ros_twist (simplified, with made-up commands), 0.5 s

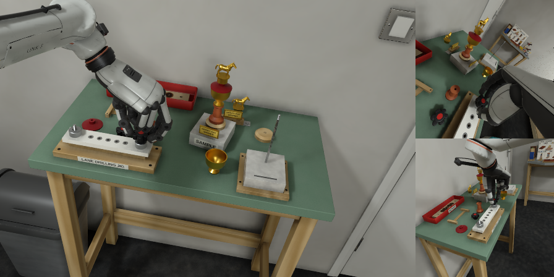R 717 -84 956, 0 0 -100, 18 -98 0, 35, tips 18 37 176, 35 93 179, 9 95 178, -14 61 79, -31 59 72. Camera 79 -402 1513, 76 18 -62, 31 -94 11

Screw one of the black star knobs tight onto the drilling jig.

twist: {linear: {x: 0.000, y: 0.000, z: -0.001}, angular: {x: 0.01, y: 0.01, z: 1.10}}
gripper: {position: 0.051}
thumb: {thumb_x: 0.006, thumb_y: -0.009, thumb_z: 0.000}
index: {index_x: -0.002, index_y: 0.013, index_z: -0.002}
middle: {middle_x: 0.000, middle_y: 0.012, middle_z: -0.001}
ring: {ring_x: 0.002, ring_y: -0.006, ring_z: 0.019}
little: {little_x: 0.001, little_y: -0.005, little_z: 0.020}
